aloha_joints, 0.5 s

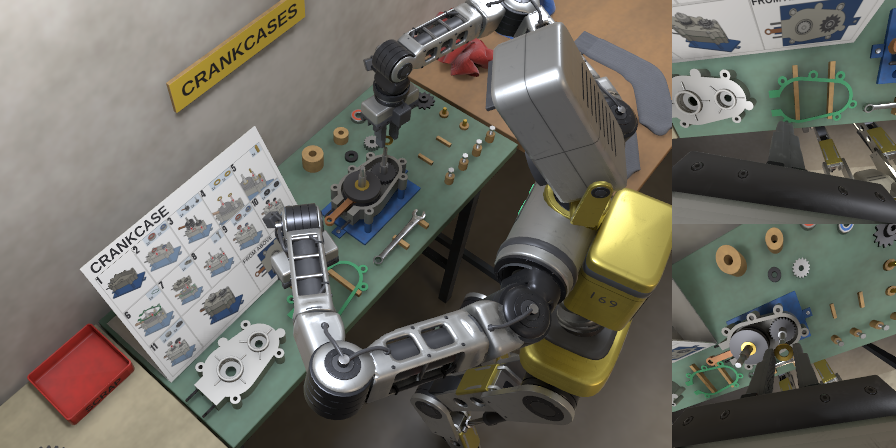R joints 105 34 -94 101 103 -92 88, 430 -112 182, 0 0 -100, -36 -93 0, 25. L joints 113 57 -113 112 100 -82 23, 408 246 131, 0 0 -100, -49 -87 0, 0. Torso joints 381. Base. Camera 40 769 1282, 28 -48 -83, -87 -50 0
[1.965, 0.987, -1.971, 1.958, 1.747, -1.433, 0.399, 0.00, 1.826, 0.585, -1.646, 1.765, 1.792, -1.598, 1.540, 0.23, 0.381, 0.000, 0.000, 0.000]

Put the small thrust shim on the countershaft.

[1.965, 0.987, -1.971, 1.958, 1.747, -1.432, 0.399, 0.00, 1.818, 0.577, -1.681, 1.773, 1.779, -1.555, 1.547, 0.20, 0.382, 0.000, 0.000, 0.000]
